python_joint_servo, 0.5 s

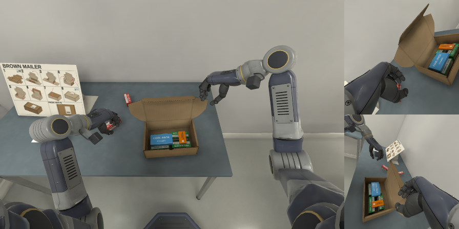R joints 32 54 -31 93 71 -100 -20, 502 -133 308, -4 21 -98, 56 81 15, 20, tips 15 29 124, 21 64 125, 4 64 125, -13 65 122, -27 68 109. L joints 38 15 -16 117 35 -92 -30, 458 242 188, 16 -7 -98, -90 39 -18, 21, tips 15 -29 124, 21 -64 125, 4 -65 125, -12 -65 122, -28 -67 109. Torso joints 633. Base. Head 0 50. Camera 110 0 690, 64 0 -77, 0 -100 0
right.servo_j([0.560, 0.945, -0.543, 1.623, 1.236, -1.742, -0.346])
right.gripper.move(0.020)
right.move_thumb(0.015, 0.029, 0.124)
right.move_index(0.021, 0.064, 0.125)
right.move_middle(0.004, 0.064, 0.125)
right.move_ring(-0.013, 0.065, 0.122)
right.move_little(-0.027, 0.068, 0.109)
left.servo_j([0.656, 0.263, -0.283, 2.044, 0.606, -1.609, -0.524])
left.gripper.move(0.021)
left.move_thumb(0.015, -0.029, 0.124)
left.move_index(0.021, -0.064, 0.125)
left.move_middle(0.004, -0.065, 0.125)
left.move_ring(-0.012, -0.065, 0.122)
left.move_little(-0.028, -0.067, 0.109)
torso.move(0.633)
base.move(0.000, 0.000, 0.000)
head.move(0.001, 0.872)

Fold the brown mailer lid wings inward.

right.servo_j([0.625, 0.843, -0.472, 1.447, 1.179, -1.594, -0.141])
right.gripper.move(0.021)
right.move_index(0.021, 0.065, 0.125)
right.move_middle(0.004, 0.065, 0.125)
left.servo_j([0.597, 0.456, -0.209, 1.842, 0.738, -1.628, -0.197])
left.move_ring(-0.012, -0.066, 0.122)
left.move_little(-0.028, -0.068, 0.109)
